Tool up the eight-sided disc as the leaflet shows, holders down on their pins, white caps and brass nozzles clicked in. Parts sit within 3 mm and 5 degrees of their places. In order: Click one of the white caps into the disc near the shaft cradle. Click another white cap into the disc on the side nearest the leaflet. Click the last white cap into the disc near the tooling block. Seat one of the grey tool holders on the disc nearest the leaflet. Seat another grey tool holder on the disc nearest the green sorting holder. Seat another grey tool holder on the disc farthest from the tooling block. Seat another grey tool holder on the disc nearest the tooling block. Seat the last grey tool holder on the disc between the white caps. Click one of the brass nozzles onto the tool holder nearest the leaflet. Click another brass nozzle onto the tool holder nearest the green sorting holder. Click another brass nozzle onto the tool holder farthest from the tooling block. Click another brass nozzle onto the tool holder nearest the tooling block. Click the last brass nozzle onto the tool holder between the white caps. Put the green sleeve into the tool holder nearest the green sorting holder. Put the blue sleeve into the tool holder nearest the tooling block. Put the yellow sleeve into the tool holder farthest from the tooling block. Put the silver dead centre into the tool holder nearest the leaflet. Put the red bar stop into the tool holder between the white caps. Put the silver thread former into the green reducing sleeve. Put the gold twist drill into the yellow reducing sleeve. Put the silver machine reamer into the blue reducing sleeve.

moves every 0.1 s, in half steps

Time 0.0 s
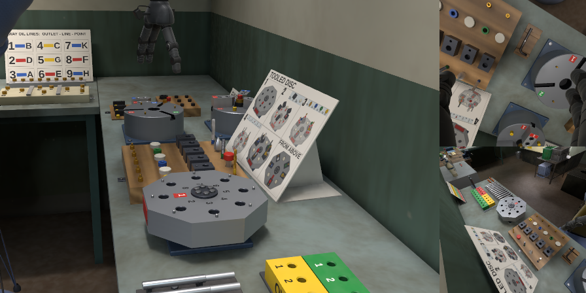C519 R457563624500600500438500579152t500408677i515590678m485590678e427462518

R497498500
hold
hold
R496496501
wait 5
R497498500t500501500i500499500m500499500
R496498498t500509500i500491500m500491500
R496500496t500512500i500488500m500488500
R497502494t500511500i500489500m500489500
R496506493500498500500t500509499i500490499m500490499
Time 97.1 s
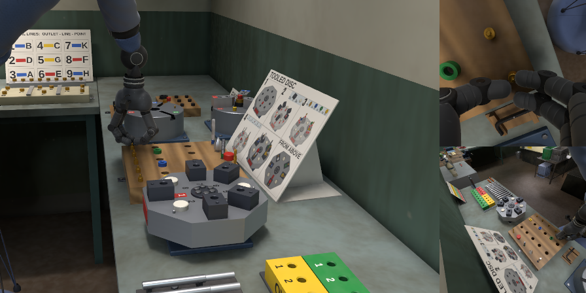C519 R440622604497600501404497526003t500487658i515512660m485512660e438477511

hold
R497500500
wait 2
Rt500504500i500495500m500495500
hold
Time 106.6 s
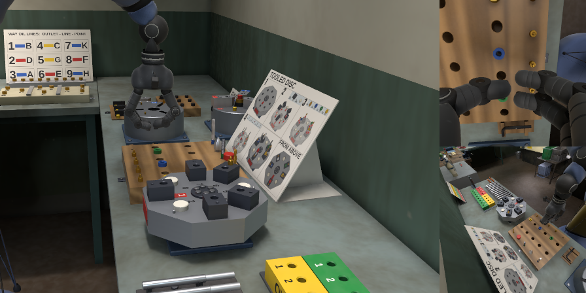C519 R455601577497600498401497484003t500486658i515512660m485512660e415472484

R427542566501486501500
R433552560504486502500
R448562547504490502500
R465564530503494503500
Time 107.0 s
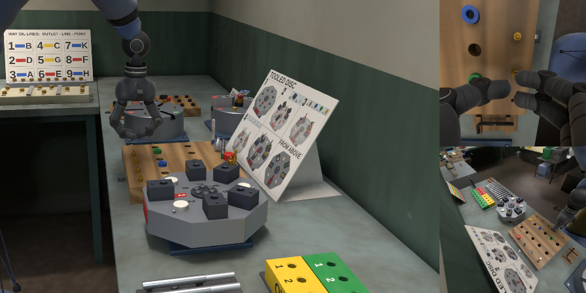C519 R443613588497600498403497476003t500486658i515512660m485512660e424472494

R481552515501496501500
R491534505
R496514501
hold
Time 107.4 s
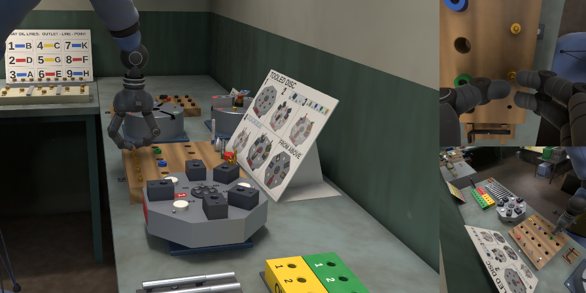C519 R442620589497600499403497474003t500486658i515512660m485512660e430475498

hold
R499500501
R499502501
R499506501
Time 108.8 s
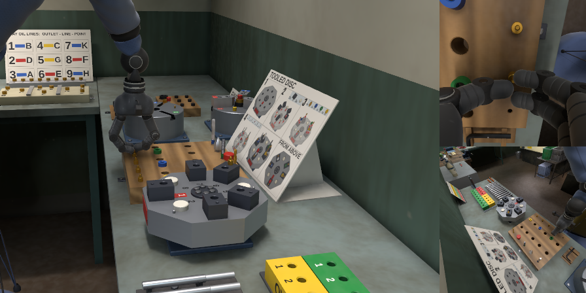C519 R442622589497600499403497474000t500489659i515510661m485508660e431476499

Rt500501498i500498498m500500499
hold
Rt500502499
Ri500498500
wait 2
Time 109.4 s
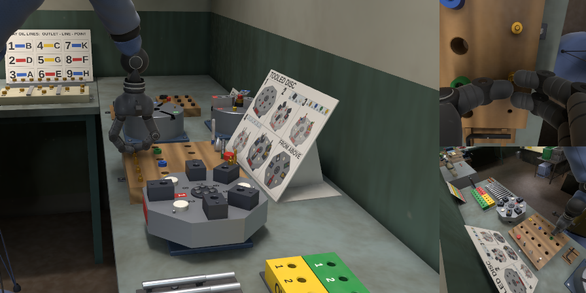C519 R442622589497600499403497474000t500489658i515510660m485508659e431476499

R499486501
R499470499
R500452497
R505442490
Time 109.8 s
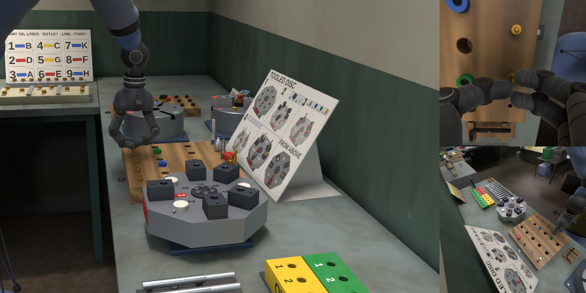C519 R443617589497600499403497474000t500489658i515510660m485508659e428474497

R522434468
R540432446
R552442429
R558454421i500497499
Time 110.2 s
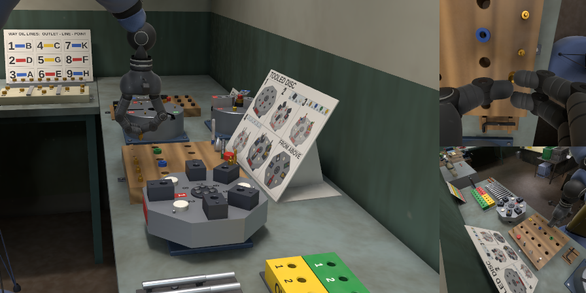C519 R450604578497600500403497475000t500489658i515510660m485508659e417474484

R560464418i500497498e462508451
R563470418t500502499m500499499e464504462
R562476417e470506468
R562480414e474506472
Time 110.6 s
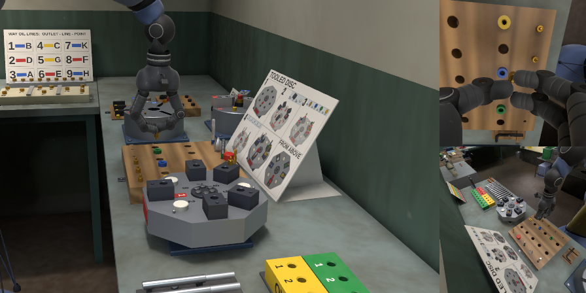C519 R464598561496600500403496475000t500489658i515510660m485508659e409476473

R563482413m500499500e479504478
R565486411e485502484
R565488411e489502488
R565490411e492500494
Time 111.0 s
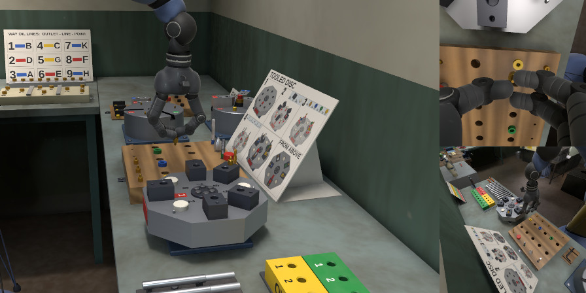C519 R478595542496600500403496475000t500489658i515510660m485507659e405477469

R563490413
R565492411
R565494411
R565496411
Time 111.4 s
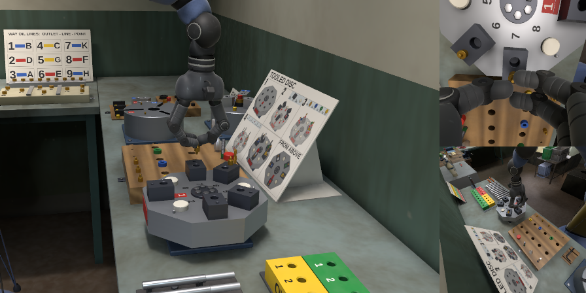C519 R492594524496600500403496475000t500489658i515510660m485507659e404477468

R565496411
R565498411
R563500410
R563502410
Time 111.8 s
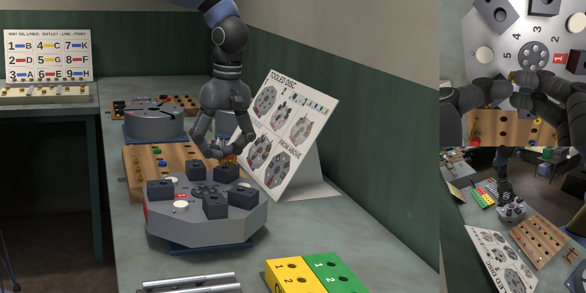C519 R506594505496600500403496475000t500489658i515510660m485507659e407478470

R563504413
R558508418
R541514442
R524518464
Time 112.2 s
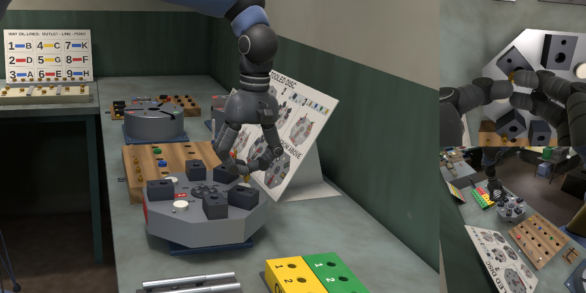C519 R518596489496600500403496475000t500489658i515510660m485507659e414480473

R509512483
Rm500501500
Rt500501500
hold
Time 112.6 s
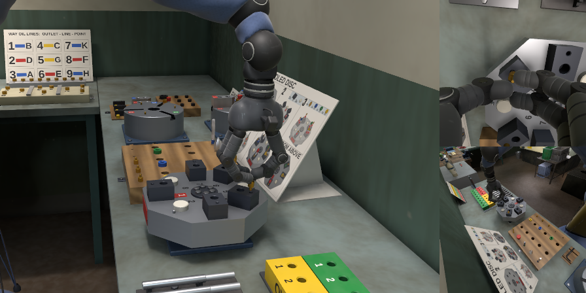C519 R520598487497600499403497475000t500489658i515510660m485507659e415481473

hold
R499500501
R499502501
R497502500
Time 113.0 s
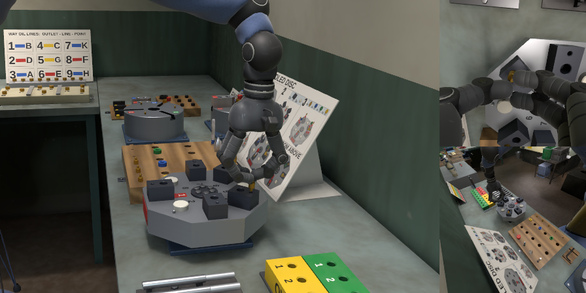C519 R520598487497600499403497475000t500489659i515509660m485508659e415482473

R497502500
R497502500i500499500
R496502501t500501499
hold
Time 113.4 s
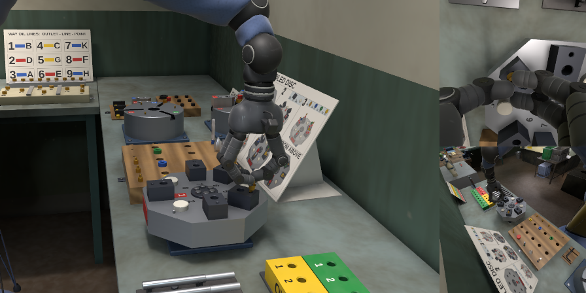C519 R520599487497600499403497475000t500490658i515508659m485508659e415482473

hold
Ri500499500
R499498501t500501500
Rm500499500
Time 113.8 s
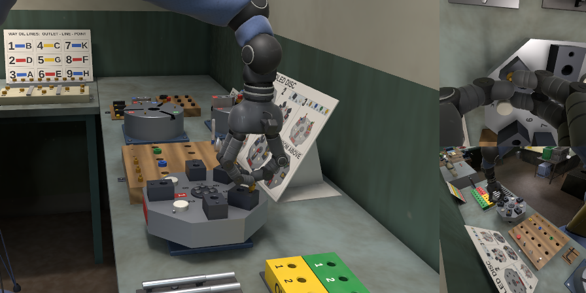C519 R520599487497600499403497475000t500491657i515508659m485508659e415482473

R497496500
R497492500
R497490500
R496490501i500499500
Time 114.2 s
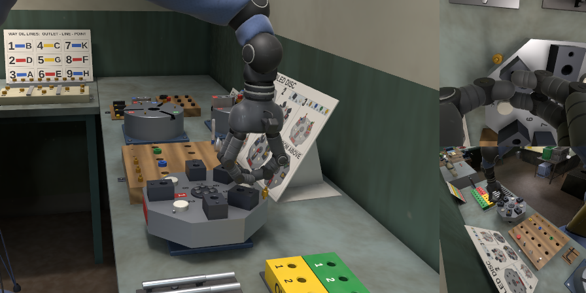C519 R520599487497600499403497475000t500491657i515507659m485507659e415482473

R496492501t500501500
Rm500499500
hold
Rt500501499i500499499
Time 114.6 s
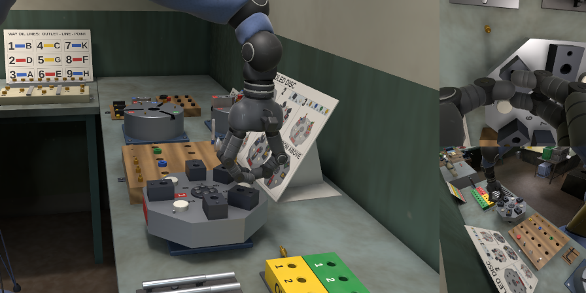C519 R520598487497600499403497475000t500492658i515507659m485507659e415482473

hold
hold
Ri500499500m500499500
Rt500501500
R503486497500496500500t500499500i500501500m500501500
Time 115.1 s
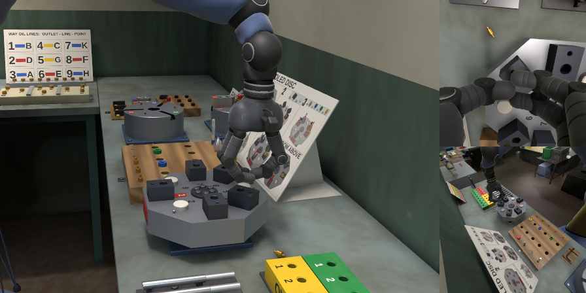C519 R520598487497600499403497475000t500492657i515507659m485506659e415482473

R509474492500488500500t500494501i500506501m500506501
R525482480500468500500t500489502i500511501m500511501
R545506466501446499500t500489501i500511501m500511501
R556540458503436497500
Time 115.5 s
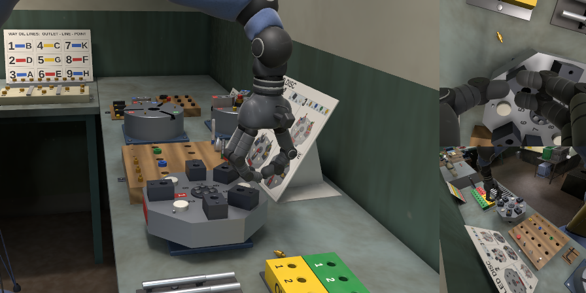C519 R526596483497600499412497453010t500483659i515515660m485515660e419479479

R554568458502436496500m500504500
R539590466502450496500
R526598478502466496500
R513596488502480496500
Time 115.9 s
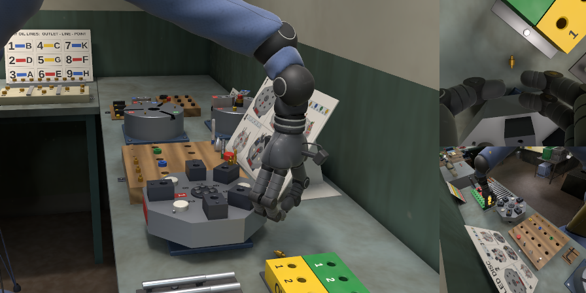C519 R536614476498600499435498424017t500480658i515519660m485519660e429488482

R503584494502490496500
R499564499
R496544501
R497522503
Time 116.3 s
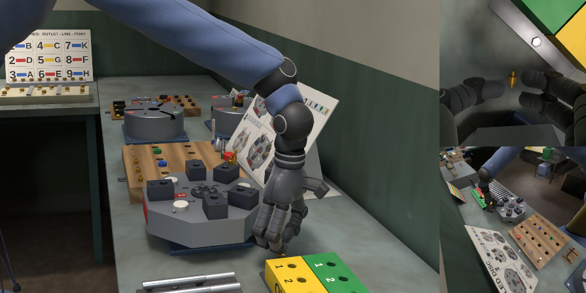C519 R537630475499600500439499421017t500480658i515519660m485519660e432496479

hold
R497498500
hold
hold
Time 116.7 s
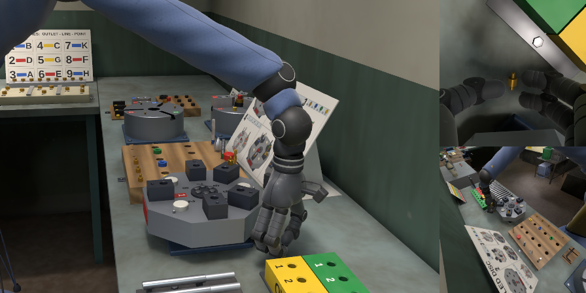C519 R537631475500600500438500421017t500480658i515519660m485519660e433497478

R497502503
R497512503
R496516501
R497514500
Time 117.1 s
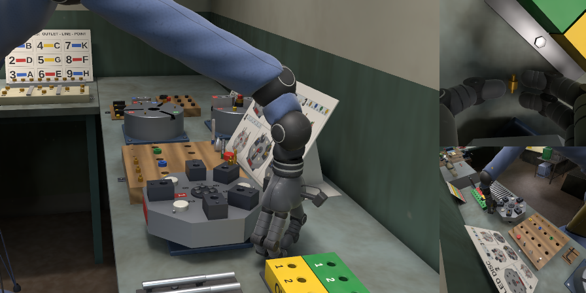C519 R537634475499600500438499421017t500480658i515519660m485519660e433498478

R499508501
R497502503
R496498501
hold
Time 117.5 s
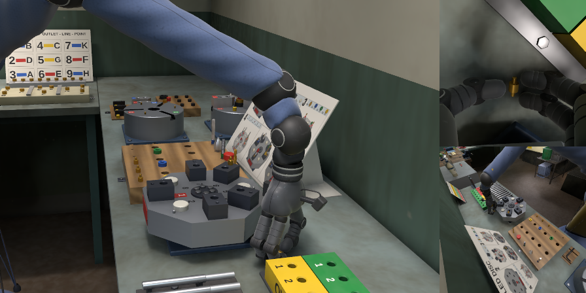C519 R537635475500600500438500421017t500480658i515519660m485519660e434499478

R497496500
hold
Rt500503500i500498500m500498500
Rt500506500i500495500m500495500
Rt500506500i500495500
Ri500495500m500495500
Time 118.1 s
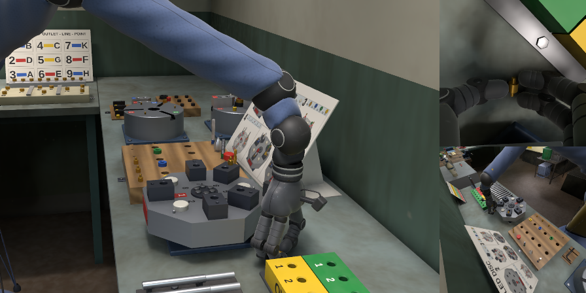C519 R537635475500600500438500421009t500484658i515515660m485515660e434499477

Rt500503500i500495500m500495500
Rt500498500i500495500m500495500
Ri500499500m500495500
Rt500501499i500499499m500500499
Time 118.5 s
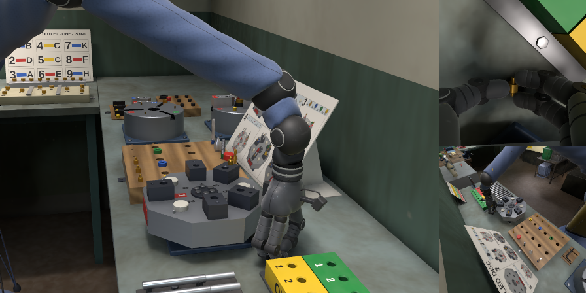C519 R537635475500600500438500421005t500484659i515511661m485511660e434499477

Rt500504498m500500499
Ri500499499
Rt500504498i500498499m500499499
Rt500503499m500498499
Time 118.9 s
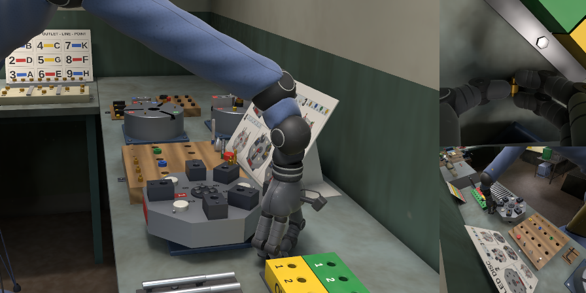C519 R537635475500600500438500421003t500486658i515512660m485512660e434499477

hold
hold
R497494500
R497492500
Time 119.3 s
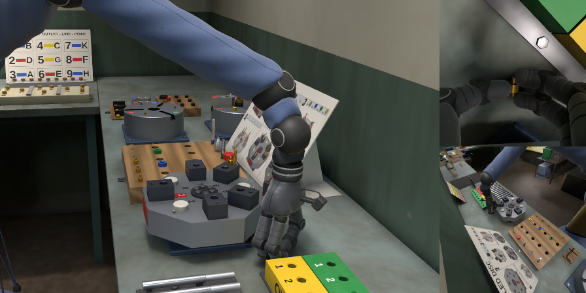C519 R537635475500600500438500421003t500486658i515512660m485511660e434499478

R504492504
R512492510
R525494518i500497499m500498499
R536494524
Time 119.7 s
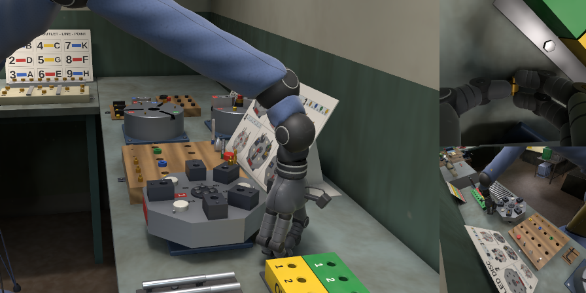C519 R540634477499600500439500421002t500487658i515511660m485511660e436499480

R546496528
R549496528
R546496528
R542496527
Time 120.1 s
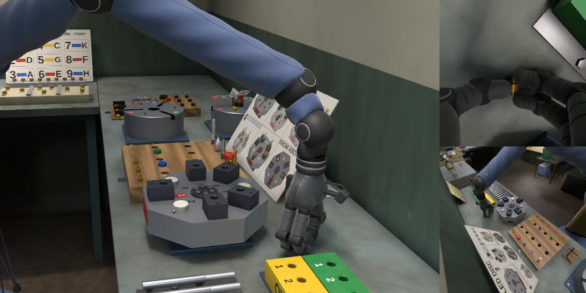C519 R551634483499600500439499421002t500486658i515511660m485511660e444503489

R532498522500500497500
R521498516
R511498509
R503500503
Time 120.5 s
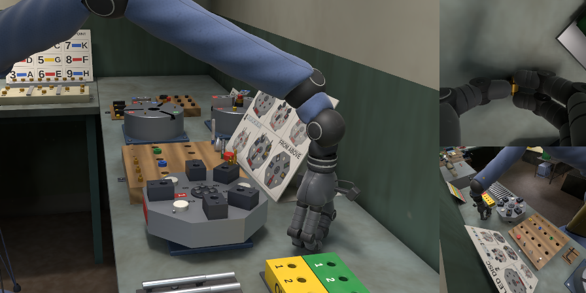C519 R556635487500600500439500421002t500487658i515511660m485511660e448505494

hold
R497500500
hold
hold
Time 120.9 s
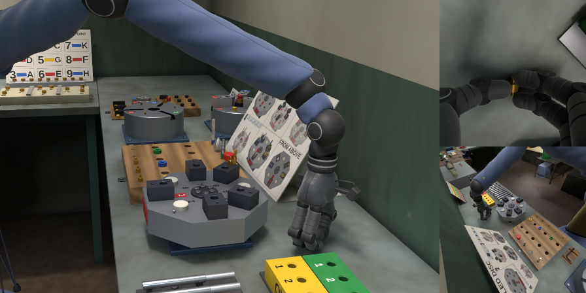C519 R556635487500600500439500421002t500487658i515510660m485511659e448505494

Ri500499500m500499500
Rt500501500
R497498500t500499500i500501500m500501500
Rt500497500i500503500m500503500
Rt500496500i500504500m500504500
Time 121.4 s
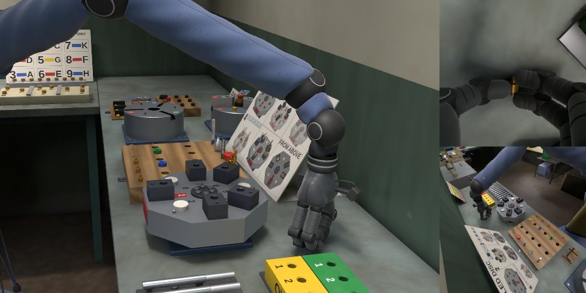C519 R557635487500600500439500421004t500485658i515511660m485512659e448505494

Rt500494500i500507500m500507500
Rt500492500i500510500m500509500
hold
hold
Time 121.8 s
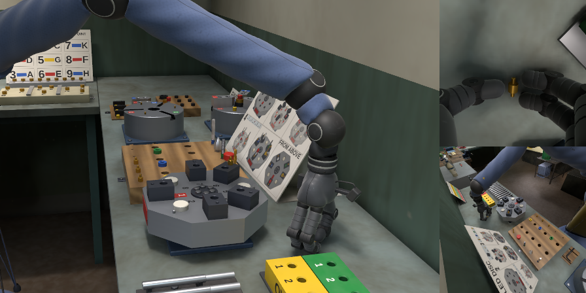C519 R557635487500600500439500421020t500478658i515520660m485520659e448505494

hold
hold
Rm500501500
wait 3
R497478503500504500500
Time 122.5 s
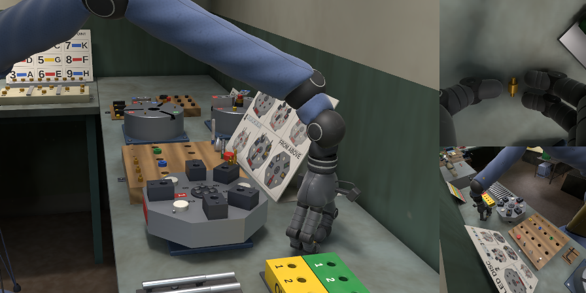C519 R556635487500600500438500421024t500476658i515523660m485522659e448505494

R497462503500512500500
R497456503500534500500e502512493
R494466500500554500500e503522486
R496478498500566500500
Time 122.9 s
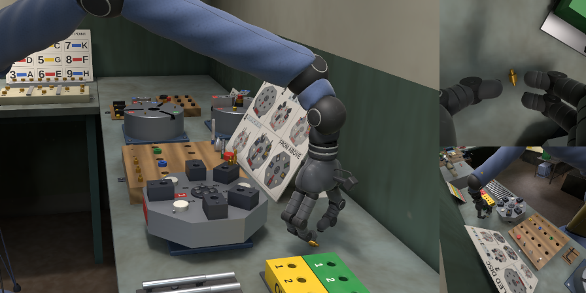C519 R556628487500600500418500443024t500476658i515523660m485523659e446504491

R496482501500570500500
R494486503500570500500
R493488501499570501500
R494490500499570501500
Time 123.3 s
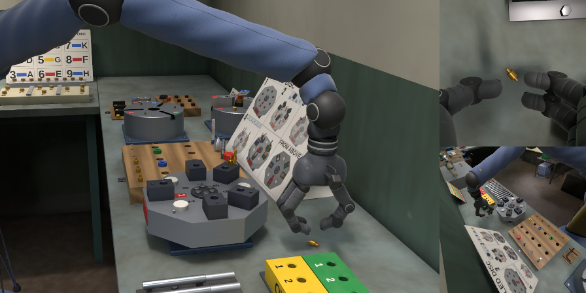C519 R556626487500600500400500492024t500476658i515523660m485523659e445508487

R496492501500570500500
R496494501500570500500
R493496501500570500500
R493496501499570501500
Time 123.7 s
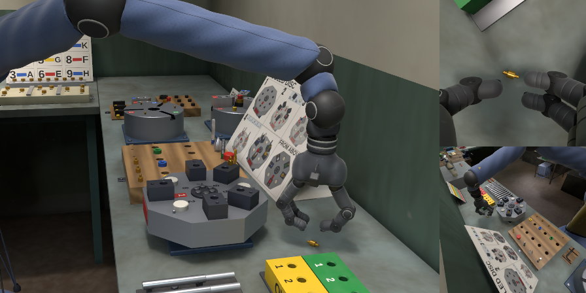C519 R555625487501600500410501543024t500476658i515523660m485523659e445512483

R493496501500570500500
R496498501500570500500
R496498501500570500500e511516506
R494498503500570500500
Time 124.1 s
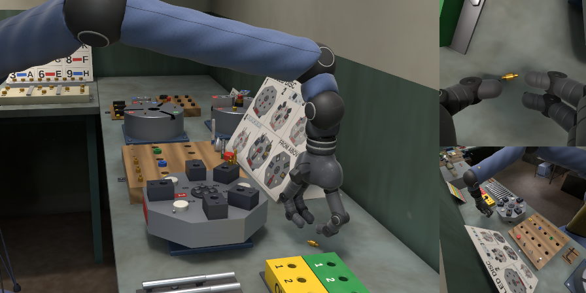C519 R555626488500600500443500582024t500476658i515523660m485523659e445516481

R494498503500570500500e510506510
R493502501500572500500
R493502501500570500500e511508509
R493506501500568500500e511508509
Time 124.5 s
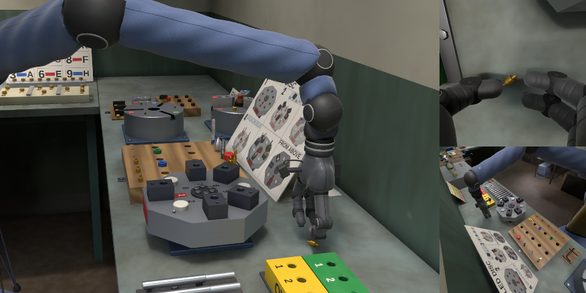C519 R554627488500600500492500600024t500476658i515523660m485523659e445517480

R496508501500564500500
R496516501500546500500
R496520498500526500500
R496512501
